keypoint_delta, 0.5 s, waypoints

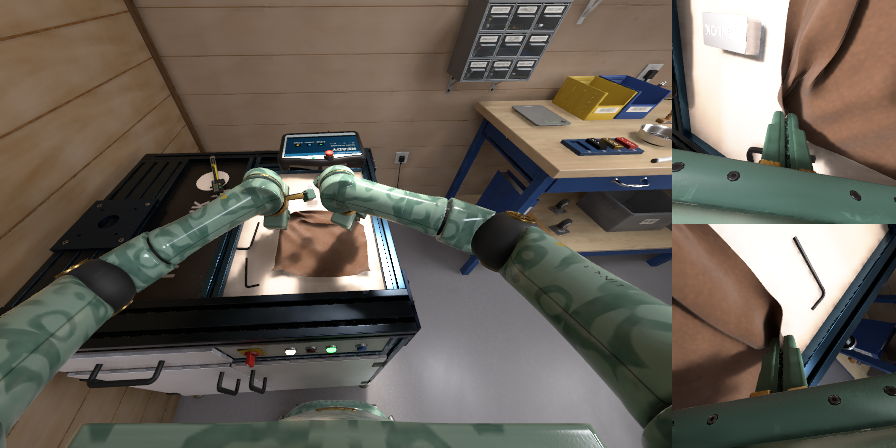R 57 464 440, 25 85 47, 41 -53 74, 2. L -143 464 444, 0 85 53, -2 53 -85, 2. Base. Head 0 49. Camera 1387, 0 75 66, 100 0 0

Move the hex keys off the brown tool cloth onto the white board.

R503501509499503498503498504 L499501509500498504499503497 B500500500 E500500
